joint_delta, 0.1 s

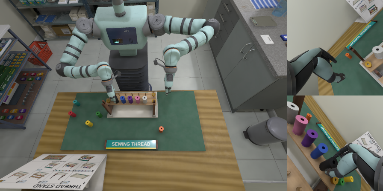R joints 62 40 -58 119 74 -110 106, 447 -53 170, 0 0 -100, 98 18 0, 24, tips 14 13 104, 13 64 106, 6 36 57. L joints 70 88 -59 128 91 -82 88, 446 271 268, 0 0 -100, -100 0 0, 25, tips 13 -13 104, 12 -66 105, 5 -36 62. Torso joints 329. Base. Camera 830 178 913, -48 -5 -88, -1 100 -5

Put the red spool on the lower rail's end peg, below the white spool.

R512505505505520491506505t499495500i499506500m500500505 L500500500500500500500501t500500500i500501500m500500500 B500500500
